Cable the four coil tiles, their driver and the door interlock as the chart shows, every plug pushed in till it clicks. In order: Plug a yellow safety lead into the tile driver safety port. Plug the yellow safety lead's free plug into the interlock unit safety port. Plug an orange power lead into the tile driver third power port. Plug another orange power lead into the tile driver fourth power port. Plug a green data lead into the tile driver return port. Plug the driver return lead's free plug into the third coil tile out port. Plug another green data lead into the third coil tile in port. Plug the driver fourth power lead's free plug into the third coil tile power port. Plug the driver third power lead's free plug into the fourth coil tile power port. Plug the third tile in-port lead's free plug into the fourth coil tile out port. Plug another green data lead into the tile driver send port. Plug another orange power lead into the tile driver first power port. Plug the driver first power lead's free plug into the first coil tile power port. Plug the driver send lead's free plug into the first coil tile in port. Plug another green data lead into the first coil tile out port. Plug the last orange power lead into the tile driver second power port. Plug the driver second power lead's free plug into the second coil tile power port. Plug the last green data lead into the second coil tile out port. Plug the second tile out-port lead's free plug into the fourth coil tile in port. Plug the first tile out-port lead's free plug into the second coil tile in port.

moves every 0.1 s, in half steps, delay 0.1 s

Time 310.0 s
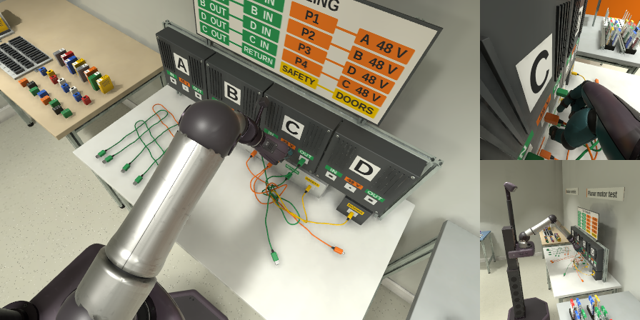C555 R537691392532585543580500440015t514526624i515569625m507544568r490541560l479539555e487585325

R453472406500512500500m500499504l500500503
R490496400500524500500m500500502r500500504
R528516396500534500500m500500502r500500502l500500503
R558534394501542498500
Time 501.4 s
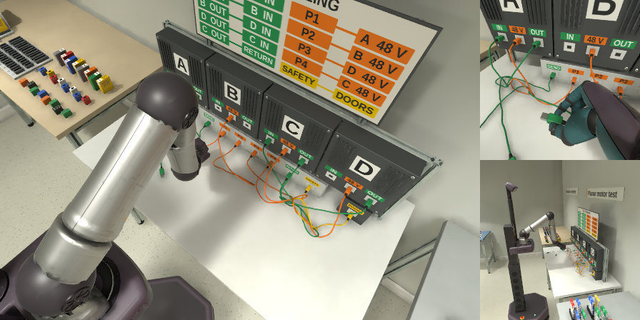C555 R459707402458582538567500574005t517532624i517559626m506545562r490543555l478542551e468581338

R541482501500552500500t502519493i503481492
R539484500498550499500t502521492i504478491
R539482502498550499500t502524491i504476489
R539484502499550498500i504475489
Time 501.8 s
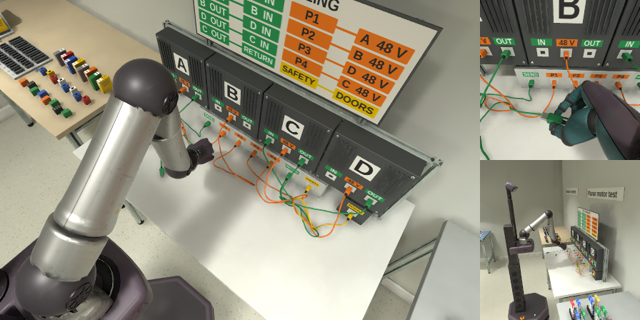C555 R466704403470582548585500553004t517532624i516558626m506545562r490543555l478542551e459578341

R541484503501552498500
R541484503501552498500
R541482503500552500500e426492521
R539482502500550500500t502522492i503478490
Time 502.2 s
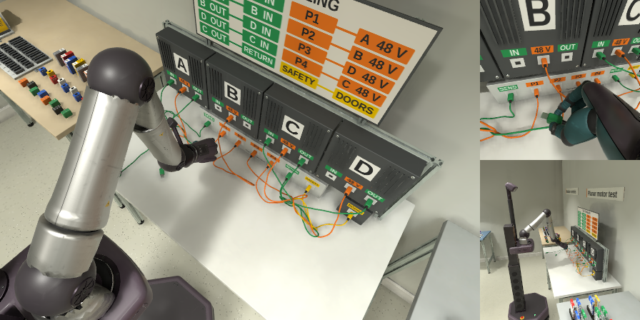C555 R473702404485583554596500528004t517532624i517558626m506545562r490543555l478542551e449576344

R539482502500550500500t503525490i504476488
R539484502500550500500t502522492i503479491
R538484504500552500500t502524491i504477490
R538484504500552500500t502525490i504476489
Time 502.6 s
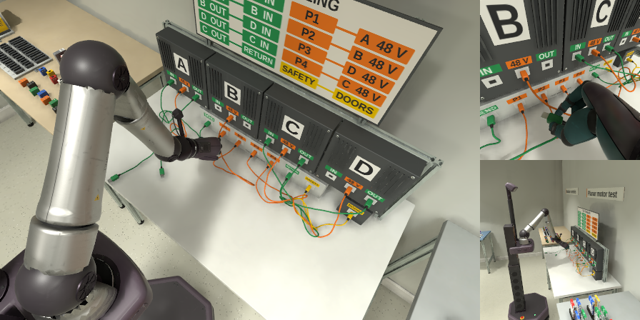C555 R480699405500583556600500501004t517532624i516558625m506545562r490543555l478542551e438576347

R538484504500550500500
R538486504500550500500i502475488
R540486505500552500500t503521492i500478490
R540486505500552500500t503513496i500485494r499501500
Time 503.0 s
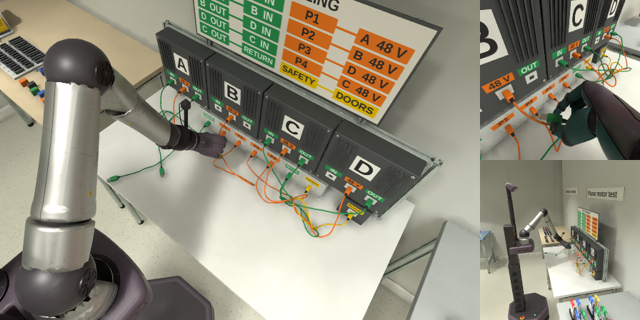C555 R486697407515582555596500474004t516533624i518558626m506545562r490543555l478542551e434578349

R543486510498552501500t503510497i499488496
R546490515498548501500t504510497i495487495
R548494523499542502500i499488496
R549498532499532502500i501488496
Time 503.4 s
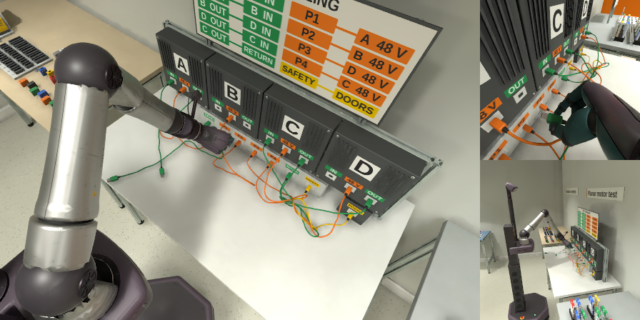C555 R494695409529583548586500448005t518532624i516559626m506545562r490543556l478542551e439582350

R548502536500522500500
R543504541
R533506532t499512496i502487495
R519504520t499511497i502488496
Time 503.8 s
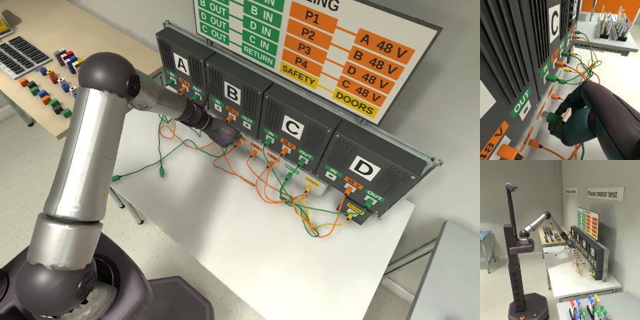C555 R501696415535583544579500439005t519532624i516559626m506545562r490543556l478542551e444588353

hold
hold
hold
hold
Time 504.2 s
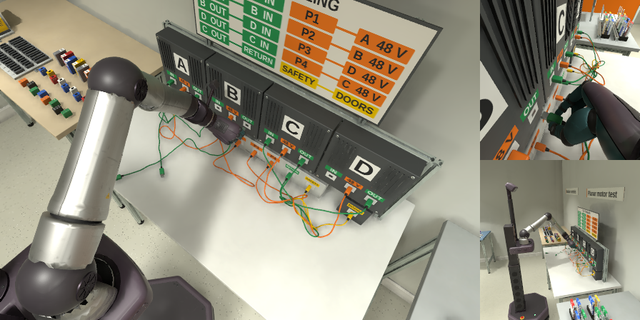C555 R503696417535583544579500438005t518532624i516559626m506545562r490543556l478542551e444589354

hold
hold
hold
hold
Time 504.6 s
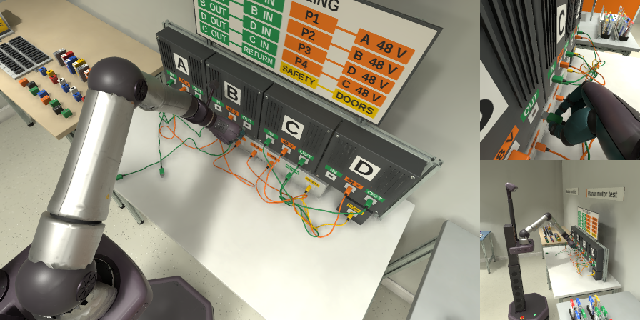C555 R503696417535583544579500438005t518532624i516559626m506545562r490543556l478542551e444589354

hold
Rt499511497
hold
hold
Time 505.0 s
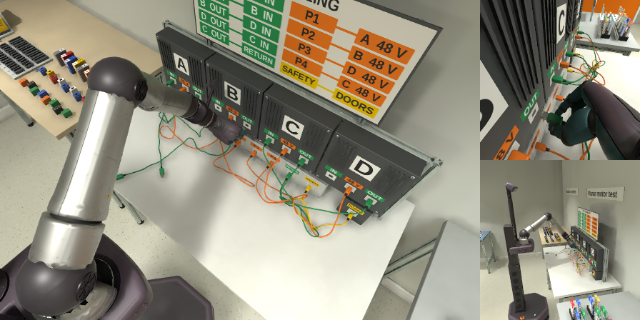C555 R503696417535583544579500438005t518532624i516559626m506545562r490543556l478542551e444589354

R509496506498492499500
R517496515494486498500
R518496517494486498500
R515498512
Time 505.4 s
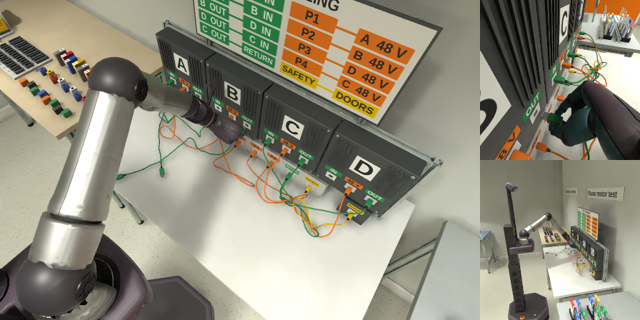C555 R504696418533583544581498442005t517532624i516559626m506545562r490543556l478542551e445590354

R510498509
R510498509
hold
Rt498511497
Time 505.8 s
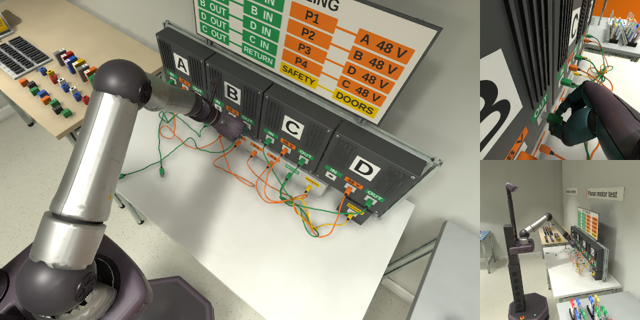C555 R506696420532584544583497444005t517532624i516559626m506545562r490543556l478542551e446591354

hold
Rt500514496i503485494
Rt500516495i503482493
Rt501518494i504480492
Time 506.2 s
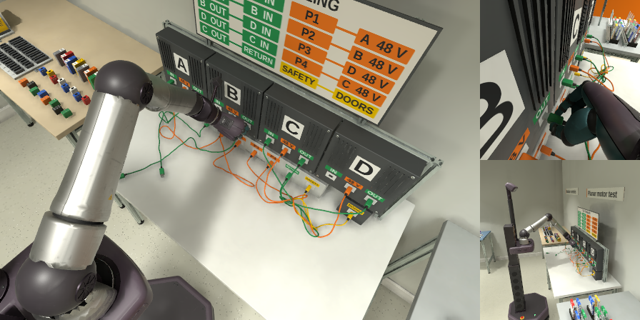C555 R506696421532584544583497444005t516532624i516559626m506545562r490543556l478542551e447591354

Rt501521493i504478491
Rt502523491i504476489
Rt502524491i503474488
Rt502520493i504478491
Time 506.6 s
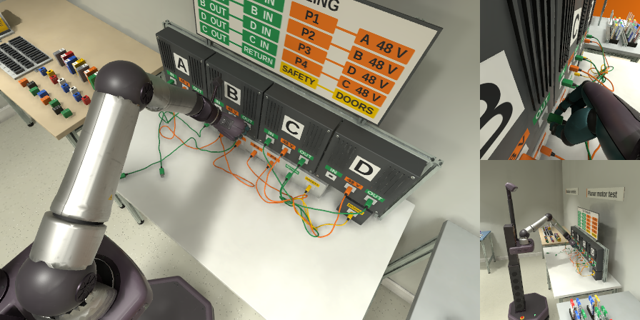C555 R506696421532584544583497444004t516533624i516559626m506545562r490543556l478542551e447591354

Rt502522492i505475489
Rt502524491
Ri505474488
hold
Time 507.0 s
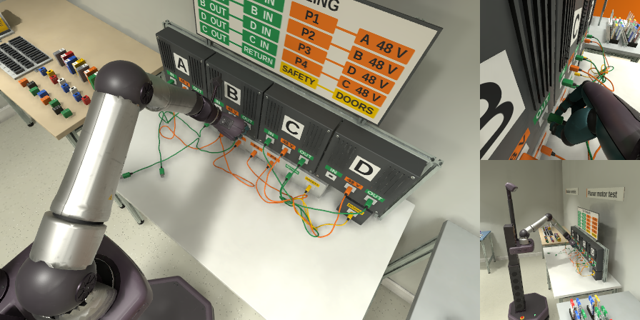C555 R506696421532584544583497444004t516533624i516559625m506545562r490543556l478542551e447591354

hold
hold
R501498502
R503498505t503528488i506471485
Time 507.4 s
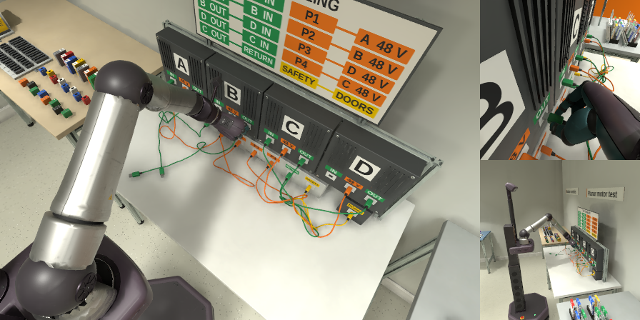C555 R506696421532584544583497444004t516533624i516559626m506545562r490543556l478542551e447591354

R504498507i506470485e496508505
R504500509t503529488
R505498514
R506498516
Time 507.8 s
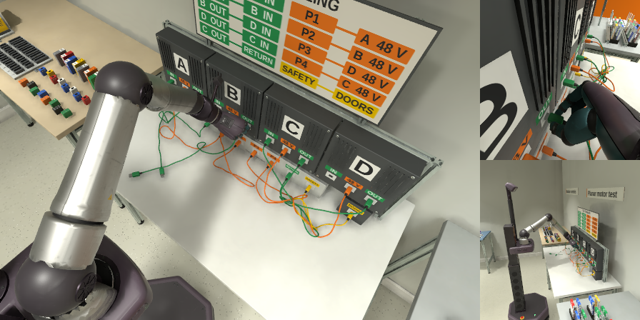C555 R507696422533584543582497444004t516533624i516559625m506545562r490543556l478542551e446592355

R507498521
R509498521502498501500
R507500521
R505500518
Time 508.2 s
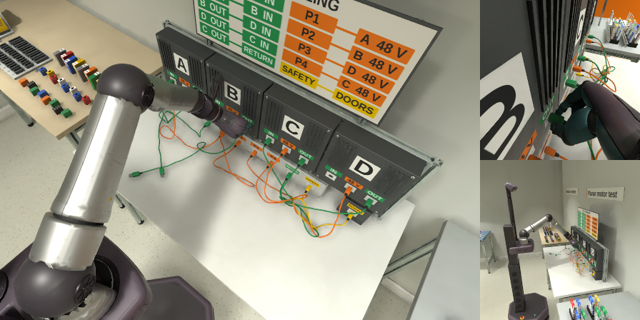C555 R508696423533584543582497443003t515534624i516559626m506545562r490543556l478542551e447594355

R504498516
hold
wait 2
R501498504t502515495i503483494
R499498496t501500500i500499500
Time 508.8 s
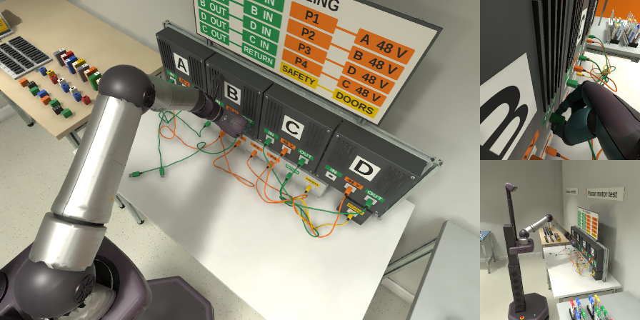C555 R508696424532584543582497443003t514534624i515560626m506545562r490543556l478542551e447594355

Rt500498500i500502500
R500496494t501495500i500503499
R494490490t501491500i500507499m500500502r500499502l500499501
R488478482i500507499m500499507r501496504l501497503
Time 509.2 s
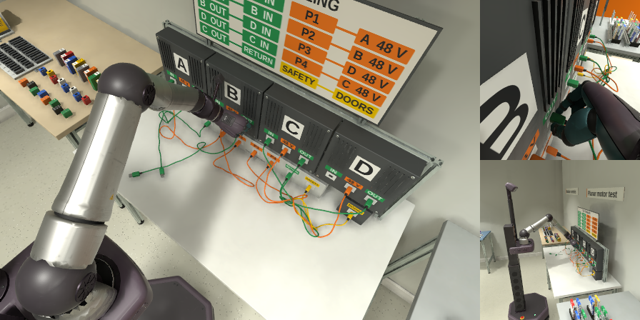C555 R508696424532584544583498444008t514531624i515564626m506545562r490543556l478542551e447592355

R475466468t501496501i500505500m500499505r500499505l501498505
R463458455i500501500m500499508r500499503
R449458443r500501505l500500502
R442464441500498500500m500500505l500500502
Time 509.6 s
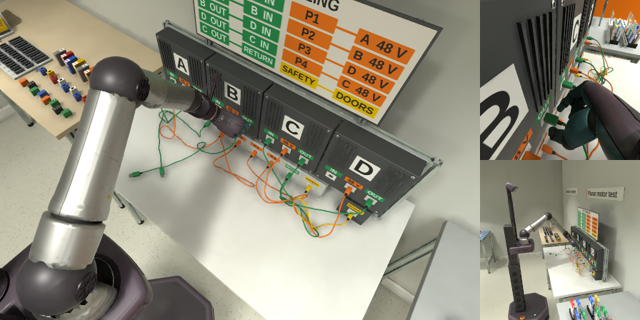C555 R504691419532584544583498444016t515525625i515570625m506543570r490541561l478539555e444584351

R441474444500492500500i500499500
R442486453500484500500m500500502r500500502e461454475
R444496462500474500500l501500502e460462479
R444506470500466500500e461470483
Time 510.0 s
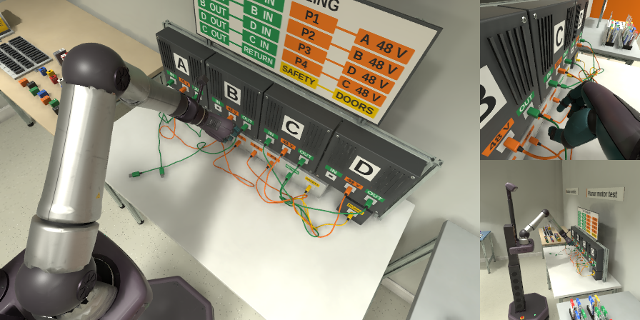C555 R494687411530584546586498449016t515525625i515569625m506543574r490541565l478539557e438576347

R446512477500462500500r500499501e466476489
R449516482500458500500l500500501e469482492
R452520485499456502500e472488495
R454522487499456502500
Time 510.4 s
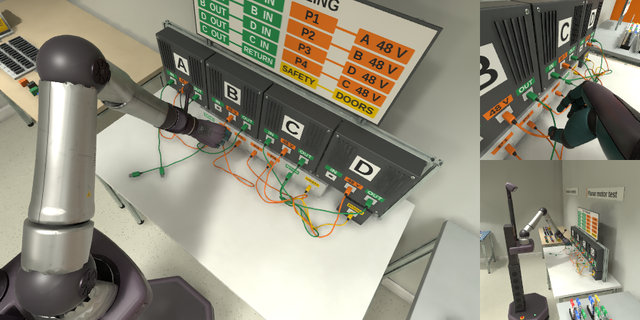C555 R485689408520583551595497468016t515525625i515569625m506543574r490540566l479539559e432573345

R455520490499458502500
R457520490502458501500
R457520490502458501500
R457522490501458502500
